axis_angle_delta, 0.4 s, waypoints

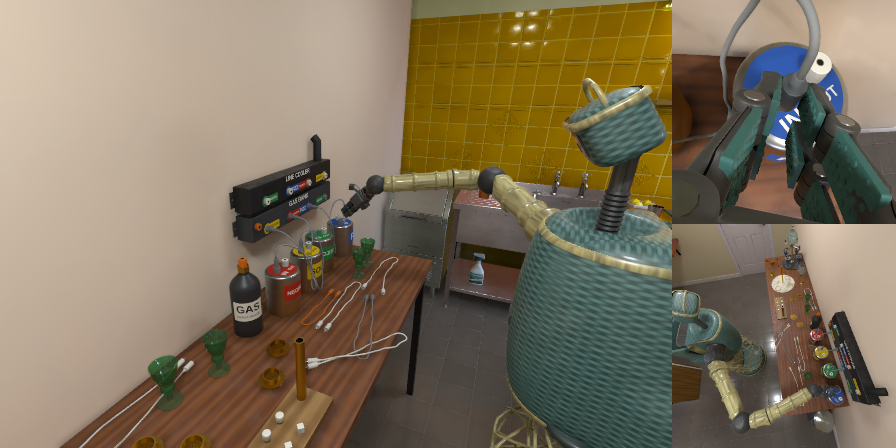R 946 -597 245, 68 -20 -70, -27 -96 1, 15. Base. Camera 256 916 804, 42 -84 -35, -89 -45 1

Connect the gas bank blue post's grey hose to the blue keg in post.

position: 2.2 0.0 -1.4; rotation: -0.07 -1.00 -0.04 0.1; gripper: 0.0
base: 0.0 0.0 0.0
